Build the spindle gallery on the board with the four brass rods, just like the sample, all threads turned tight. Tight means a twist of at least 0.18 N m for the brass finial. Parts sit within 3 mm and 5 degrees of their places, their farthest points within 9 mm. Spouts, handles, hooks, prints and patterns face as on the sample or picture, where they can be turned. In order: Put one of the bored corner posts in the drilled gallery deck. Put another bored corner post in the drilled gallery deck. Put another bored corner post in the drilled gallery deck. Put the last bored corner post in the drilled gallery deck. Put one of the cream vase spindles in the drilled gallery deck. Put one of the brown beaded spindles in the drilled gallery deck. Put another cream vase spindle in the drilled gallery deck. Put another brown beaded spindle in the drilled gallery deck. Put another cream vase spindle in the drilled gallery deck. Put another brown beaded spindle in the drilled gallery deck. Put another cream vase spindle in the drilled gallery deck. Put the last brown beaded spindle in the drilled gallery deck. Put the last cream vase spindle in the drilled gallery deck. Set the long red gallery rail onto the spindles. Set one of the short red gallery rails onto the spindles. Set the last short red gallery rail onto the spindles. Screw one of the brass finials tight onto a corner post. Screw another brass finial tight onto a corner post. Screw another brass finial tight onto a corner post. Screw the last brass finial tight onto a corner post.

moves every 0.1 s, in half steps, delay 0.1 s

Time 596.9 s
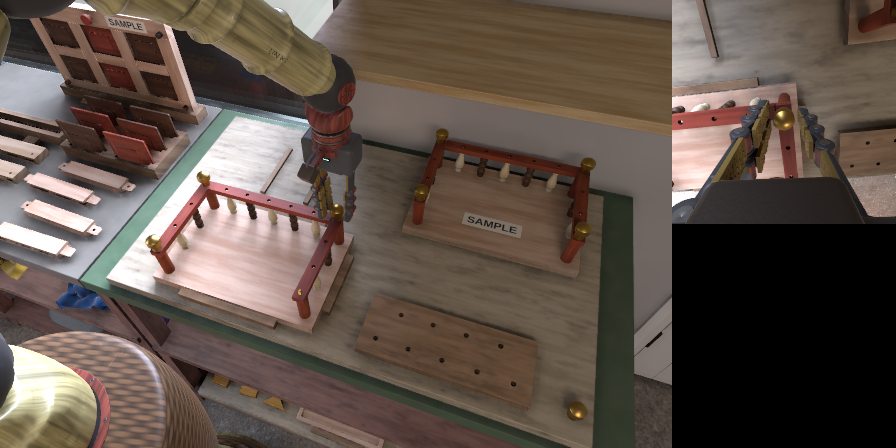C550 R494669400500600500594500467035e441528343

R497498497500388500500
R499496497501388498500
R499496497501388498500
R498496499500388500500
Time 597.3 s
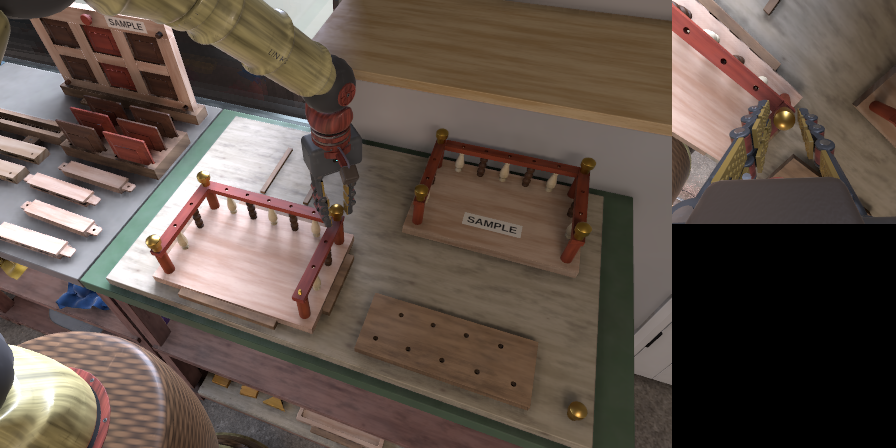C550 R494669400500600500588500548035e441528343

R498496499498390499500
R498496499501390498500
R496496498501388498500
R497496497500388500500
